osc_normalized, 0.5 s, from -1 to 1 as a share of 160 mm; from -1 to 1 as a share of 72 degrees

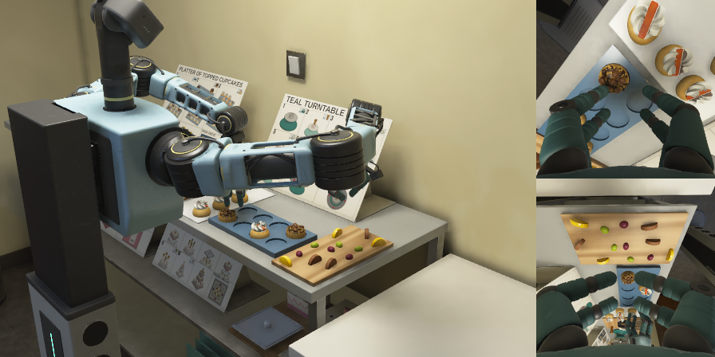R 480 -237 165, 0 28 -96, -100 -1 0, 18, tips 19 -17 109, 19 17 109, -19 17 109, -19 -17 109. L 426 104 70, 0 -1 -100, 69 72 0, 43, tips 19 29 131, 19 -30 131, -19 -30 131, -19 29 131. Base. Camera -552 -1180 774, 60 70 -37, 76 -65 -1

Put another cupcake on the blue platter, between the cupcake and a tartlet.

[-0.001, 0.004, 0.001, 0.000, 0.000, 0.000, 0.66, 0.000, 0.000, 0.000, 0.000, 0.000, 0.000, 0.000, 0.000, 0.000, 0.000, 0.000, 0.000, 0.072, 0.379, -0.024, 0.002, -0.001, 0.108, 0.22, 0.000, 0.000, 0.000, 0.000, 0.000, 0.000, 0.000, 0.000, 0.000, 0.000, 0.000, 0.000, 0.000, 0.000, 0.000]
